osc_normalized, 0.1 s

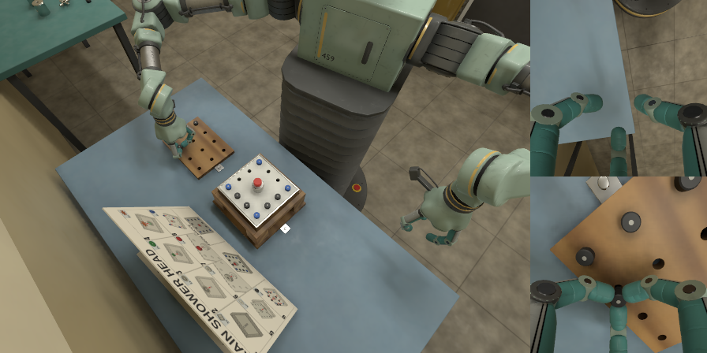R 434 -367 21, 0 1 -100, -14 99 1, 11, tips 0 -14 131, 12 6 132, -12 7 131. L 370 344 170, 0 0 -100, -100 -7 0, 39, tips 0 27 146, 24 -14 147, -24 -14 147. Base. Camera 744 160 818, -40 -26 -88, -52 85 -1

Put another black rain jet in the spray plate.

[-0.004, 0.066, 0.065, 0.000, 0.000, -0.007, 1.00, 0.000, 0.000, 0.000, 0.000, 0.000, 0.000, 0.000, 0.000, 0.000, 0.000, 0.000, 0.000, 0.000, 0.000, 0.000, 0.44, 0.000, 0.000, 0.000, 0.000, 0.000, 0.000, 0.000, 0.000, 0.000, 0.000, 0.000, 0.000]
